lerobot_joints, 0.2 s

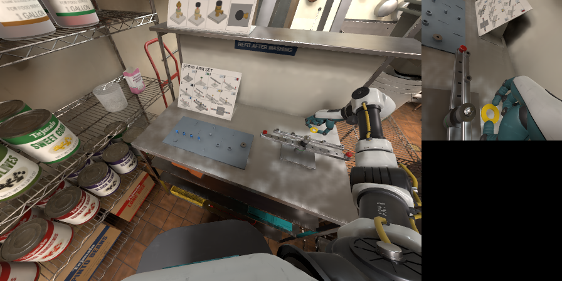R joints 39 53 62 70 -86 -50, 491 -577 1035, 0 0 -100, 87 50 0, 17, tips 17 24 107, 18 67 108, 6 45 65, -10 42 58, -22 41 53. Torso joints 425. Base. Camera 71 -17 1525, 65 -8 -76, -13 -99 0
{"j1.pos": 39.3, "j2.pos": 53.3, "j3.pos": 61.5, "j4.pos": 70.4, "j5.pos": -85.9, "j6.pos": -49.8, "grip.pos": 17, "thumb_x.pos": 16.8, "thumb_y.pos": 24.3, "thumb_z.pos": 106.9, "index_x.pos": 17.5, "index_y.pos": 67.5, "index_z.pos": 108.1, "middle_x.pos": 6.0, "middle_y.pos": 44.6, "middle_z.pos": 64.5, "ring_x.pos": -9.6, "ring_y.pos": 41.6, "ring_z.pos": 58.0, "little_x.pos": -21.8, "little_y.pos": 41.5, "little_z.pos": 52.6, "t1.pos": 424.5, "forward.pos": 0.0, "left.pos": 0.0, "turn_left.pos": 0.0}

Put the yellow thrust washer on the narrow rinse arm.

{"j1.pos": 39.1, "j2.pos": 53.2, "j3.pos": 62.0, "j4.pos": 70.4, "j5.pos": -86.5, "j6.pos": -49.0, "grip.pos": 2, "thumb_x.pos": 16.7, "thumb_y.pos": 26.4, "thumb_z.pos": 105.3, "index_x.pos": 17.9, "index_y.pos": 63.3, "index_z.pos": 106.1, "middle_x.pos": 6.0, "middle_y.pos": 44.7, "middle_z.pos": 64.5, "ring_x.pos": -9.7, "ring_y.pos": 41.1, "ring_z.pos": 58.6, "little_x.pos": -21.5, "little_y.pos": 41.5, "little_z.pos": 52.5, "t1.pos": 424.5, "forward.pos": 0.0, "left.pos": 0.0, "turn_left.pos": 0.0}
